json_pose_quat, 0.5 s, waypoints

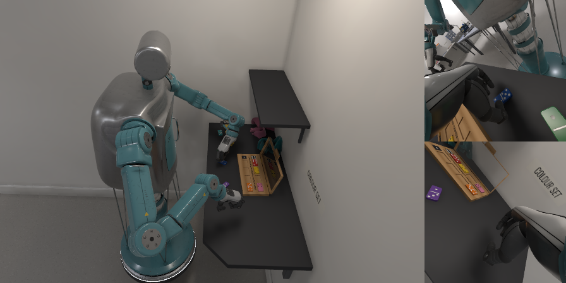R 402 -216 73, 0 0 -100, 97 25 0, 23, tips 16 21 106, 16 73 108, 6 44 74. L 377 149 26, 0 0 -100, 48 88 0, 22, tips 17 -21 106, 17 -73 107, 6 -43 74. Base. Camera 322 -902 961, 0 79 -61, 100 2 3
{"right": {"position": [0.402, -0.216, 0.073], "rotation": [0.002, -0.611, -0.792, 0.001], "gripper": 0.023, "thumb": [0.016, 0.021, 0.106], "index": [0.016, 0.073, 0.108], "middle": [0.006, 0.044, 0.074]}, "left": {"position": [0.377, 0.149, 0.026], "rotation": [0.000, -0.246, -0.969, 0.002], "gripper": 0.022, "thumb": [0.017, -0.021, 0.106], "index": [0.017, -0.073, 0.107], "middle": [0.006, -0.043, 0.074]}, "base": [0.000, 0.000, 0.000]}

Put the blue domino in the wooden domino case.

{"left": {"position": [0.380, 0.147, -0.002], "rotation": [0.001, -0.238, -0.971, -0.002], "thumb": [0.016, -0.020, 0.106], "index": [0.016, -0.073, 0.107], "middle": [0.007, -0.043, 0.074]}}
